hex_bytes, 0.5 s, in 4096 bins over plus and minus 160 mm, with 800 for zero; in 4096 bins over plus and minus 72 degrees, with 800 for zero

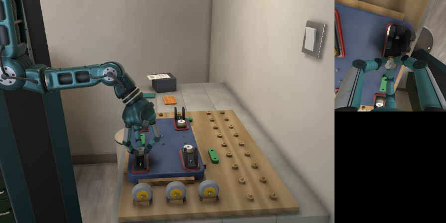R -86 448 757, 0 100 0, -97 0 23, 19, tips 0 -18 150, 16 9 150, -15 9 150. Base. Camera 1323, -1 40 92, 100 1 0

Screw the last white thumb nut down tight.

7FF8078127FC801AAAF988007F07FA800800800800800800800800800
